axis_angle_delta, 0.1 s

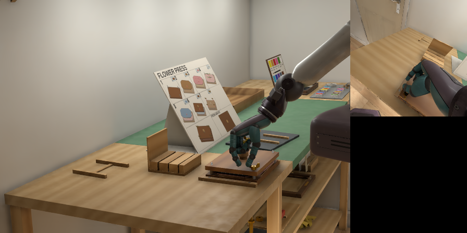R 422 38 63, -20 31 -93, 85 53 0, 3, tips 16 34 124, 16 59 124, 6 44 73, -10 40 65, -21 39 59. Base. Camera -477 1111 505, 72 -66 -22, -68 -73 -4

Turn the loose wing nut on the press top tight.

position: -2.7 -0.5 1.6; rotation: -0.22 -0.24 0.94 30.7; gripper: 0.0; thumb: -0.2 0.5 -0.1; index: 0.0 0.0 0.1; middle: 0.0 0.0 0.0; little: 0.0 0.0 0.0
base: 0.0 0.0 0.0
